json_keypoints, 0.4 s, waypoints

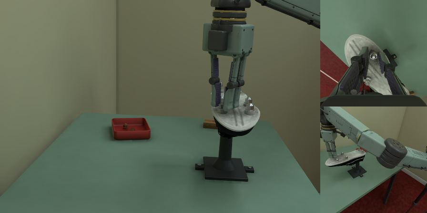R 780 281 216, 0 0 -100, 57 -82 0, 22. Base. Camera 1123 998 399, -27 -93 -25, -96 28 3
{"arm": {"points": [779.8, 280.8, 336.2, 767.7, 297.9, 216.2, 791.7, 263.2, 216.2]}, "base": [0.0, 0.0, 0.000]}

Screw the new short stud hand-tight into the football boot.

{"arm": {"points": [779.8, 280.7, 352.8, 767.4, 298.3, 232.8, 791.9, 262.9, 232.8]}, "base": [0.4, 0.5, 0.000]}
